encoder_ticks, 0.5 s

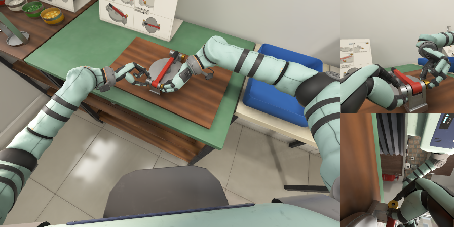R joints 64 47 -61 90 152 -67 -114, 471 -17 67, 26 69 -67, -85 50 18, 7, tips 13 26 104, 13 53 105, 6 38 52. L joints 35 37 -27 99 104 -49 10, 506 47 68, -17 -75 -64, -80 48 -35, 8, tips 14 -25 104, 13 -54 105, 6 -38 53. Torso joints 204. Base. Head -5 54. Camera 153 -6 503, 43 -5 -90, -8 -100 2
2779,2585,1352,3073,3772,1284,751,7,13,26,104,13,53,105,6,38,52,2448,2467,1737,3171,3228,1490,2167,8,14,-25,104,13,-54,105,6,-38,53,204,0,0,2048,1992,2665

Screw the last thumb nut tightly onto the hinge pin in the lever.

2865,2636,1265,3305,3238,1441,986,13,13,23,105,13,56,105,6,38,52,2661,2538,1568,3094,3296,1294,2570,13,14,-22,104,13,-57,106,5,-38,53,204,0,0,2048,1992,2663
